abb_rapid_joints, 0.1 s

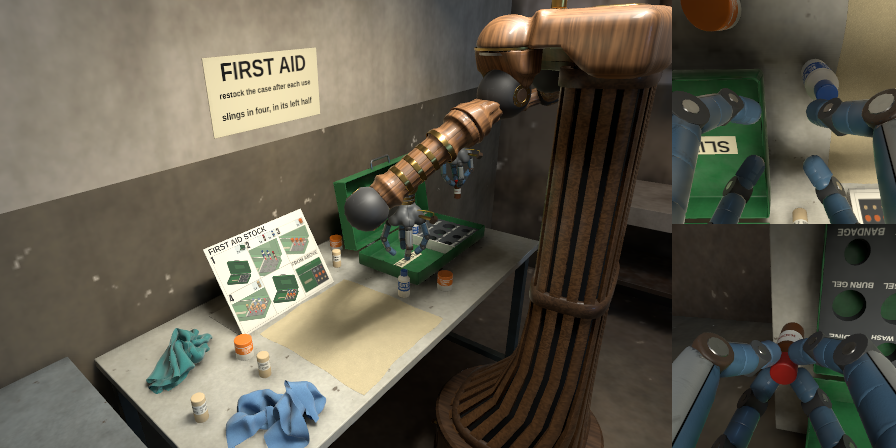R joints 83 77 -114 127 58 -90 12, 458 -439 1019, -2 -21 -98, 78 61 -15, 18, tips 0 -18 178, 19 0 178, 0 20 178, -19 0 178. L joints 62 60 -122 132 47 -89 28, 399 154 951, 1 -1 -100, -62 79 -1, 62, tips 0 41 179, 41 0 179, 0 -41 179, -41 0 179. Torso joints 528. Base. Camera -279 1429 1678, 56 -73 -40, -81 -59 -5
T_ROB_R: MoveAbsJ [82.8,76.6,-114.0,127.4,57.8,-90.0,11.7], vmax, fine, tool0;
T_ROB_R: g_MoveTo 18.0;
T_ROB_R: Set_thumb [0.0,-17.5,177.9];
T_ROB_R: Set_index [18.6,0.4,178.1];
T_ROB_R: Set_middle [0.0,20.1,178.3];
T_ROB_R: Set_ring [-19.3,0.4,178.1];
T_ROB_L: MoveAbsJ [61.8,60.3,-122.2,132.5,46.9,-89.1,27.6], vmax, fine, tool0;
T_ROB_L: g_MoveTo 61.5;
T_ROB_L: Set_thumb [0.0,40.5,178.9];
T_ROB_L: Set_index [40.8,0.0,179.2];
T_ROB_L: Set_middle [0.0,-40.6,179.3];
T_ROB_L: Set_ring [-40.5,0.0,178.7];
Set_torso [528.5];
Set_base [0.0,0.0,0.0];

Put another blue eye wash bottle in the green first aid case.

T_ROB_R: g_MoveTo 3.1;
T_ROB_R: Set_thumb [0.0,-5.8,171.2];
T_ROB_R: Set_index [2.6,0.1,169.1];
T_ROB_R: Set_middle [0.0,2.7,168.8];
T_ROB_R: Set_ring [-4.3,1.2,170.1];
T_ROB_L: MoveAbsJ [66.6,63.0,-124.9,134.1,46.9,-87.0,25.3], vmax, fine, tool0;
T_ROB_L: g_MoveTo 61.4;
T_ROB_L: Set_thumb [0.0,40.1,178.9];
T_ROB_L: Set_index [41.0,0.0,179.1];
T_ROB_L: Set_middle [0.0,-40.7,179.2];
T_ROB_L: Set_ring [-40.7,0.0,178.6];
Set_base [0.0,-0.1,0.0];
